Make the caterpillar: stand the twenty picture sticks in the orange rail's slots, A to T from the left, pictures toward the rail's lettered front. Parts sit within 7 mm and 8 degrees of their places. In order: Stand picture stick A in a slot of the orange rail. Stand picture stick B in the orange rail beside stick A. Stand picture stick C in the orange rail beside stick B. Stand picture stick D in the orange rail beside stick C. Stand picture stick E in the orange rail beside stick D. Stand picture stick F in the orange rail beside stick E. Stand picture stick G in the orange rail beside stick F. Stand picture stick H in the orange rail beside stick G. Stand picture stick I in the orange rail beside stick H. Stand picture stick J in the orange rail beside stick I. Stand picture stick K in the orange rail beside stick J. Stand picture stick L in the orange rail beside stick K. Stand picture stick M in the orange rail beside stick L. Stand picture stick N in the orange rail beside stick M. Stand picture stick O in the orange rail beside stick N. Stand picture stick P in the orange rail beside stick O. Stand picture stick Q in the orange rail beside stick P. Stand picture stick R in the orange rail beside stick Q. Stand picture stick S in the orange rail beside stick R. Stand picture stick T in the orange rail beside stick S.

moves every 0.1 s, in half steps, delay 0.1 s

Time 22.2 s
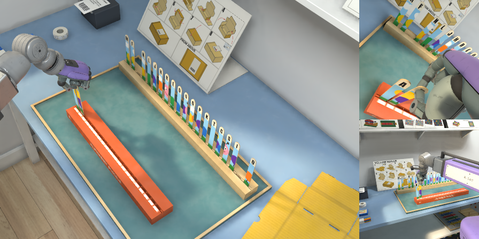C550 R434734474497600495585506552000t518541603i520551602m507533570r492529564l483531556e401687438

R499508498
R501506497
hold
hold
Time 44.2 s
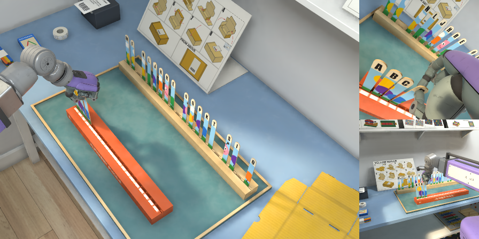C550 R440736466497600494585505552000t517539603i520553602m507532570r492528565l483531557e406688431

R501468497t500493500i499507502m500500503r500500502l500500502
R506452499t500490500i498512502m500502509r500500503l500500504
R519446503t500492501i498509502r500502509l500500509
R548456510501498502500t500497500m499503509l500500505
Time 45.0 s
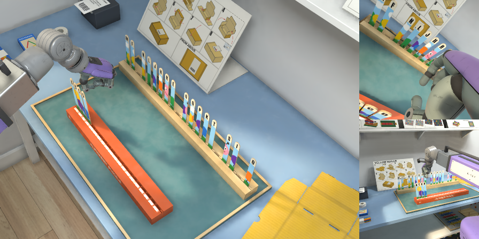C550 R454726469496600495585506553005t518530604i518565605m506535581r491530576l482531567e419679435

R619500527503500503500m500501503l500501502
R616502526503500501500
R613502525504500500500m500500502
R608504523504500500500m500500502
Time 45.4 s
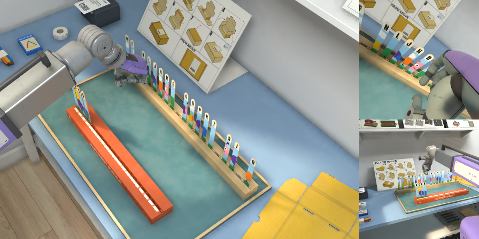C550 R476726475494600497585507553004t518531604i518565605m506536585r491531579l482532570e441679441

R599508522r500500499
R584510518
R567510514
R550508509
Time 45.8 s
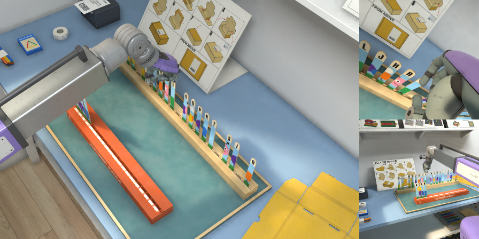C550 R496728479493600498584507553004t518531604i518565605m506536586r491531579l482532570e459680446

R531508506502500499500
R513506501
R504502498
hold
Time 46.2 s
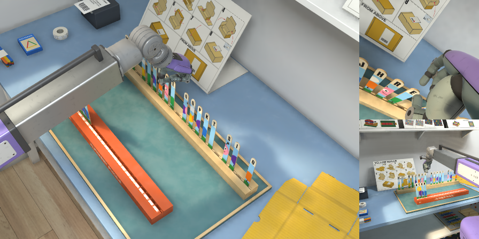C550 R503730481493600498584507553004t518531604i518565605m506536587r491531579l482532570e466681447

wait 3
R498496496
R498494496
hold
hold
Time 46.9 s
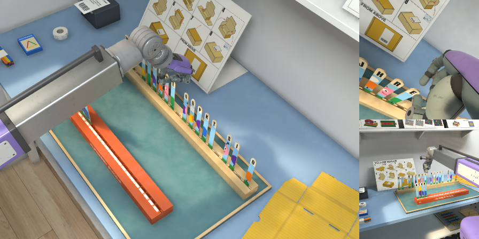C550 R503730481493600499584507553004t518531604i518565605m506536587r491531579l482532570e466681447

hold
R502518499t500501500i500498500
R504536500t500505500i501495499
R504538500500502500500i501495499
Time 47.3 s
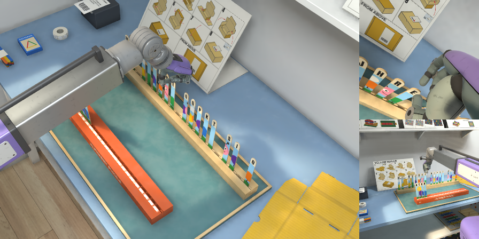C550 R503732481493600499584507553003t518532604i518564605m506536587r491531579l482532570e466682447

R502520499i501495499
R499508498i501495499
Rt500501500i500495499
Rt500502500i500495499
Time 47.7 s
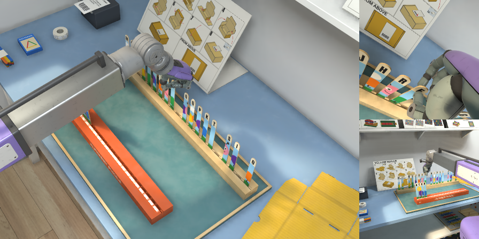C550 R504736481493600498585507552000t518536604i519557604m506536587r491531579l482532570e467687448

Rt500503500
Rt500504500
Rt500504500i500499499
Rt501502498i501496497
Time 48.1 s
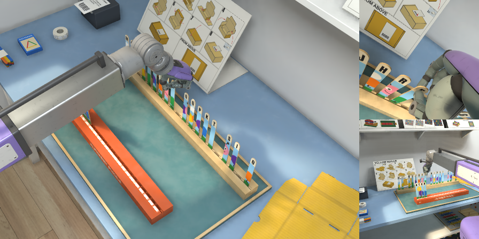C550 R504736481493600499585507552000t517539605i519554603m506536587r491531579l482532570e467687448

Rt501507494i502490493m500499497r500499496l501499497
Rt502513490i503486489m500498496l501499496
R498488496t502515489i503486489m500498496r500499496l502499496
R500474496t502516489i503486489m500498496r500499496l502500496
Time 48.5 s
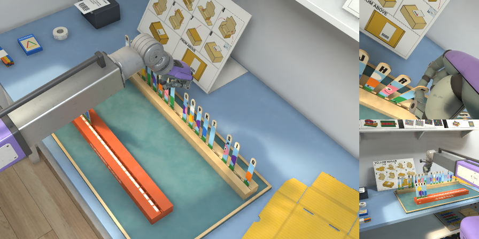C550 R504736481493600499585507552000t518540603i520551602m506535583r491530576l482531567e467687448

R500456496m500498496r500499496l501500496
R498442494m500499496r500499496l501499496
R482442484m500499496r500499496l500499496
R455456467499500498500m500499496r500499496l500500496
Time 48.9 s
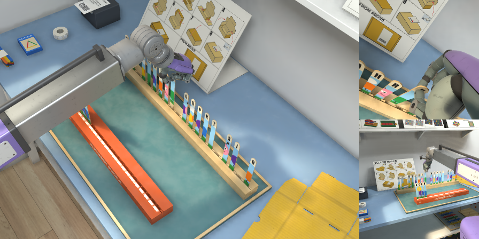C550 R504728481493600499585506552000t518540603i520551602m507533579r491529572l484531561e467681448

R425474454m500499496r500499496
R401488453497500497500m500499496r500500496l500501498
R385498461m500500497r500500496
R377502468495498498500
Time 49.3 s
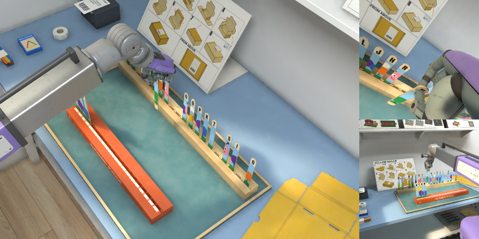C550 R489724473495600497585506552000t518540603i520551602m507531574r491529567l483531557e454677441

R376502471495498498500m500501498r500500497
R377504473495500498500
R381508473m500501498r500500497
R391512471497500499500
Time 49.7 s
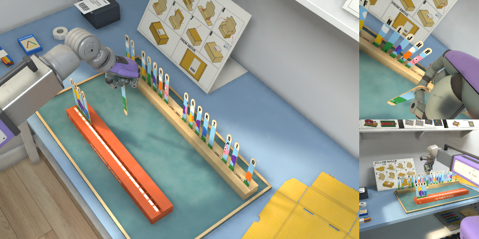C550 R466724468497600495585505552000t518540603i520551602m507532571r492528565l483531557e431678435

R404512470
R420512472
R439512476
R461508480
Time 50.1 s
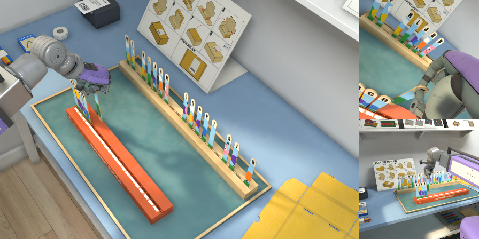C550 R448727463498600494585505552000t518540603i520551602m507533570r492528565l483531556e413681429

R477504486
hold
R497500497
hold
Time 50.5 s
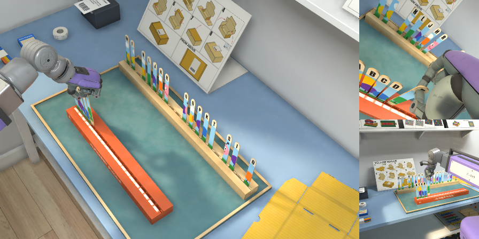C550 R444728461498600494585505552000t518540603i520551602m507533570r492528565l483531556e408682427

hold
hold
hold
R501500497
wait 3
R501500497
R501506497
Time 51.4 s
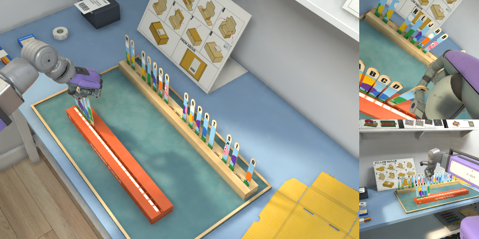C550 R444728461497600494585505552000t518540603i520551602m507533570r492528565l483531556e409682427

R503510497
R501510497t503517488i503487489
R501510497
R499510498
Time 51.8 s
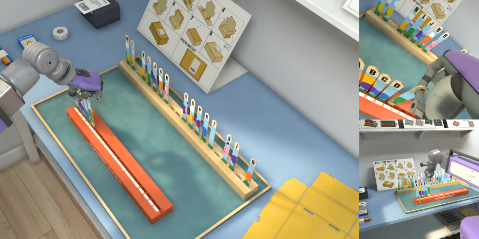C550 R444730461497600494585506552000t518540603i520551602m507533570r492528565l483531556e409684427

R499512498
R499510498
R499510498
R501510497
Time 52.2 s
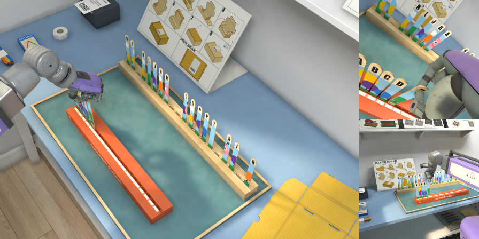C550 R444733461497600494585505552000t518540603i520551602m507533570r492528565l483531556e409686426

R501512497
R501512497
R499512498
R499510498
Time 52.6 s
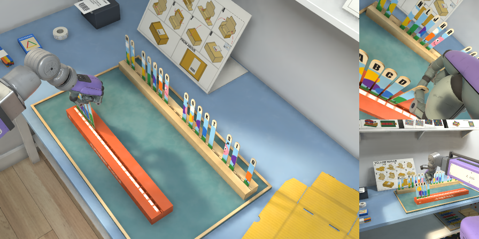C550 R444735461497600494585506552000t518540603i520551602m507533570r492528565l483531556e409688426

hold
hold
Rt503516489i503487491
R500500500t501508495i501494496r500500499
R498500501t500499500i500501500r500500499l500500499
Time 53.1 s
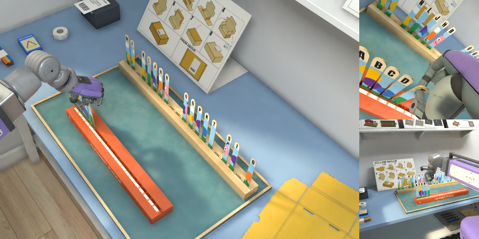C550 R444737461497600494585505552000t518540603i520551602m507533570r492528565l483531556e409689426

Rr499500500l500500499
Rt500499500r499500500l500500501
Ri500501500r501500500l500500501
R501498497t500498500r501500500
R501486497t500495501i499505502m500500502r500500501l500500502
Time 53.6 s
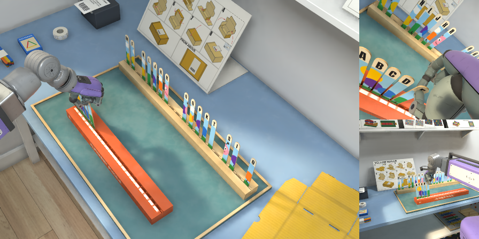C550 R444737461497600494585505552000t518539603i520553602m507533570r492528565l482531556e408689427

R500470500t499490501i498512503m500501508r500500503l501499506
R502454504t500491500m500501511r499502509l501499508
R505446511t500496500i499506501m500501505l500500506
R514456533501500502500t501500500m500501506r500501505
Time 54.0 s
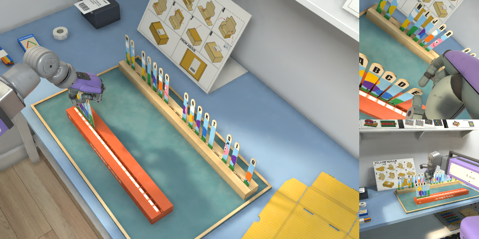C550 R444732462497600494585505552004t517530604i518564605m507533578r492529570l483530561e409685427

R524470559t501502500m500501505r500501503l500500502
R534486583t500502500r500501504l500502506
R538494593503500501500m500501503
R540498596505500502500m499501502
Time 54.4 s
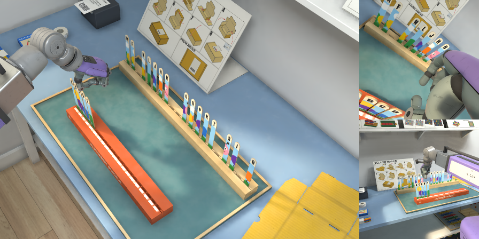C550 R448726472496600494585506552005t518530604i518565605m507535584r492530576l483531566e414679437

R540500596505500502500m499501502
R540500598505500502500l500500501
R539500601505500502500m500501501
R539502599
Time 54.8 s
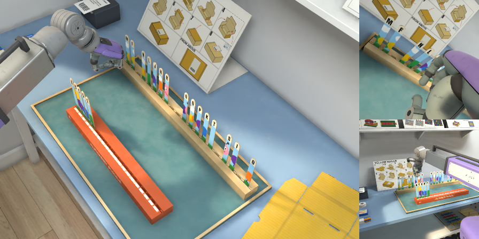C550 R456726491495600496585507552004t518531604i518565605m506535586r491531579l482532570e423679455

R538504597504500500500l500500501
R536504589503500501500
R533506582503500501500
R528506570
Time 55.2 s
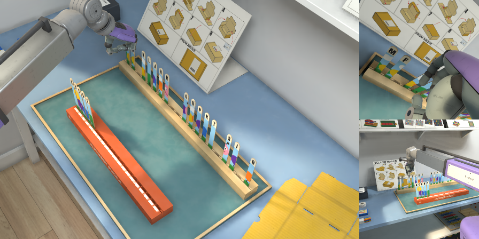C550 R464727510493600497585507553005t517531604i518565605m506536587r491531579l482532570e432679473

R523508558
R518508540
R511508526
R505502511
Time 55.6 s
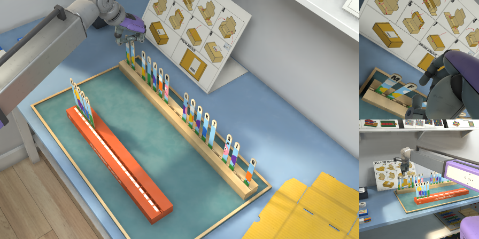C550 R469729523493600498585507553005t517531604i518565605m506536587r491531579l482532570e437680485

hold
R499496498
hold
hold
R502518499t500503500i500496499
